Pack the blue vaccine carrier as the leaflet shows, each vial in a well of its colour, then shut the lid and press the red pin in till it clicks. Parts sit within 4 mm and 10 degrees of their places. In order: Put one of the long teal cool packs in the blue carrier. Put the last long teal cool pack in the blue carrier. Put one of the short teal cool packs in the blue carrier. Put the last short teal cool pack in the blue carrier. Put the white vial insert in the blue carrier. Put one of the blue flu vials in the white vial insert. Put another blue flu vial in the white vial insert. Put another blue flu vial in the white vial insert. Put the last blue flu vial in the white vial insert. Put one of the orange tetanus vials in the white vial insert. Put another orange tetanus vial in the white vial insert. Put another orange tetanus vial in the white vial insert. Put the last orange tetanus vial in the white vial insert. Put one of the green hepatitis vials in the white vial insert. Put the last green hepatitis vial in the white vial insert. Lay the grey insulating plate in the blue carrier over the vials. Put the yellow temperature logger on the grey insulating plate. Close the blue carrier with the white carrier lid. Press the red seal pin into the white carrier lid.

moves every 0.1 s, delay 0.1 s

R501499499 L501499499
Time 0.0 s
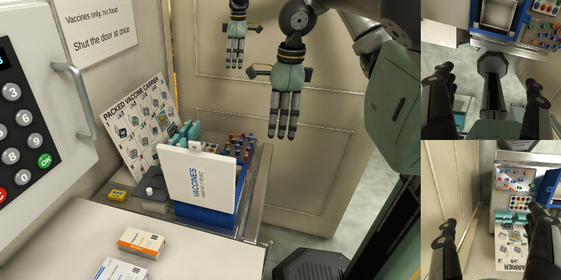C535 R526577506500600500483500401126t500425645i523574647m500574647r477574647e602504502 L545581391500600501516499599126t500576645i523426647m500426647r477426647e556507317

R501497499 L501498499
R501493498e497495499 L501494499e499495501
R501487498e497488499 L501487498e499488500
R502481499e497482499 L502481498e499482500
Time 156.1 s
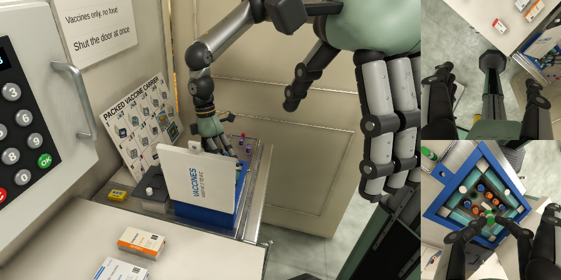C535 R502629405518596477555471421013t500484645i523597634m500514647r477596634e535527469 L531537305500600501469499595126t500576645i523426647m500426647r477426647e575463244

R495535478498488501500
R500534492499495500500
R502526499
R502513501
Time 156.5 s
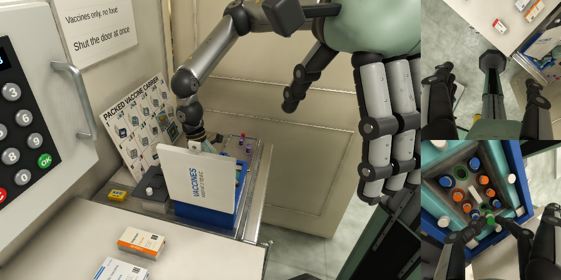C535 R499643393523595479571469437013t500484645i523597634m500514647r477596634e523534456 L531537305500600501469499595126t500576645i523426647m500426647r477426647e575463245

hold
R501499499
hold
hold
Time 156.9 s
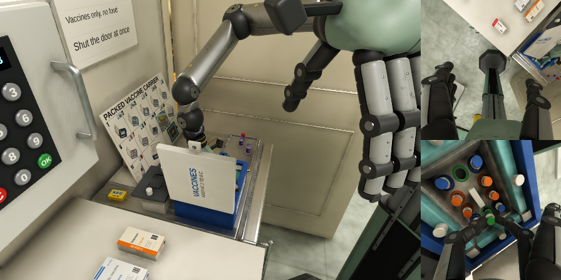C535 R499646394523595479571469437013t500484645i523597634m500514647r477596634e523536455 L531537305500600501469499595126t500576645i523426647m500426647r477426647e575463245

hold
hold
hold
hold
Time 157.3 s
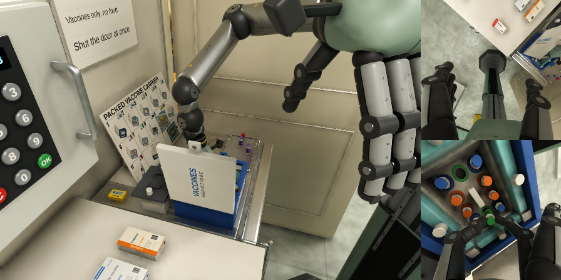C535 R499646394523595479571469436013t500484645i523597634m500514647r477596634e523536455 L531537305500600501469499595126t500576645i523426647m500426647r477426647e575463245

hold
R501499500499500502500
R502500501499500504500
R502502501
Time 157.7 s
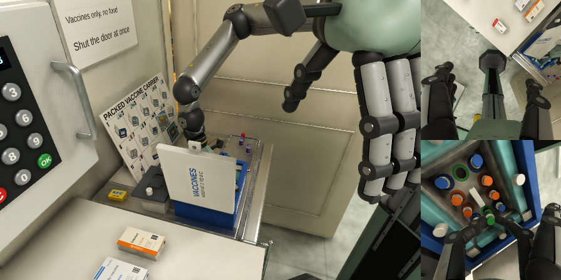C535 R499646394521595478571470437013t500484645i523597634m500514647r477596634e523536456 L531537305500600501469499595126t500576645i523426647m500426647r477426647e575463245

R502503500
R501504499
R501503499
R501501501
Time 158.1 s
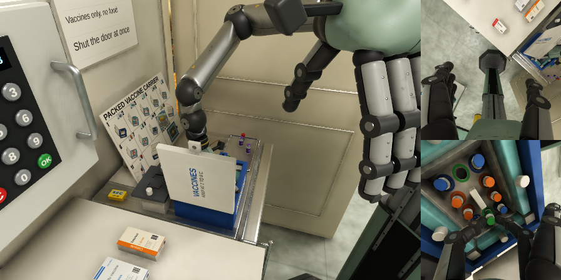C535 R499648394520596478572471437013t500484645i523597634m500514647r477596634e524536457 L531537305500600501469499595126t500576645i523426647m500426647r477426647e575463245

R501501502
R501501500
R501501499
R501501498501500499500
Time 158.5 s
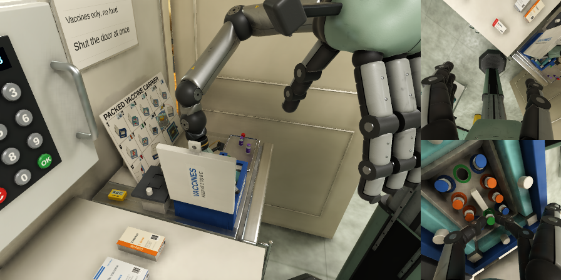C535 R499649395520596478572471437013t500484645i523597634m500514647r477596634e524537457 L531537305500600501469499595126t500576645i523426647m500426647r477426647e575463245

R501501498
hold
hold
hold
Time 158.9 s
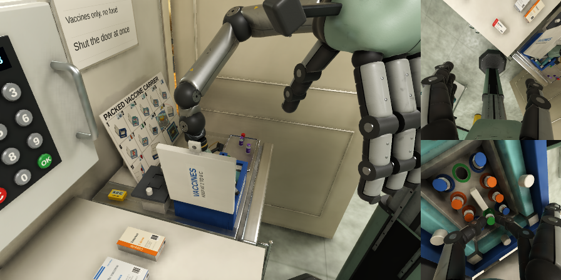C535 R499650394521596479571470436013t500484645i523597634m500514647r477596634e523537455 L531537305500600501469499595126t500576645i523426647m500426647r477426647e575463245

hold
hold
Rt500501500i500501499m500499500
R501498499t500501500i500501500m500499500
